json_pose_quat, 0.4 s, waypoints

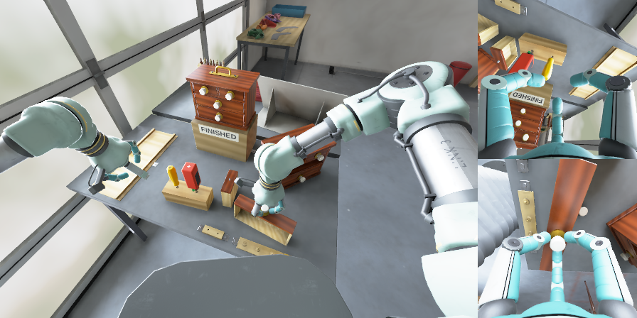R 412 -114 924, 0 -2 -100, 64 -77 1, 26, tips 0 -21 146, 19 10 146, -18 10 146. L 485 270 1065, 28 -14 -95, -40 88 -25, 43, tips 0 30 132, 26 -14 132, -25 -15 132. Base. Head -4 47. Camera 106 -4 1506, 68 -5 -73, -7 -100 0
{"right": {"position": [0.412, -0.114, 0.924], "rotation": [0.008, 0.941, 0.338, -0.002], "gripper": 0.026, "thumb": [0.000, -0.021, 0.146], "index": [0.019, 0.010, 0.146], "middle": [-0.018, 0.010, 0.146]}, "left": {"position": [0.485, 0.270, 1.065], "rotation": [0.122, -0.219, 0.963, -0.103], "gripper": 0.043, "thumb": [0.000, 0.030, 0.132], "index": [0.026, -0.014, 0.132], "middle": [-0.025, -0.015, 0.132]}, "base": [0.000, 0.000, 0.000], "head": [-0.070, 0.820]}

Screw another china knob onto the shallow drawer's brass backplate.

{"right": {"position": [0.413, -0.113, 0.927], "rotation": [0.000, 0.857, 0.515, 0.000], "gripper": 0.031, "thumb": [0.000, -0.023, 0.146], "index": [0.020, 0.011, 0.146], "middle": [-0.021, 0.012, 0.147]}, "left": {"rotation": [0.122, -0.219, 0.963, -0.102]}, "head": [-0.071, 0.820]}
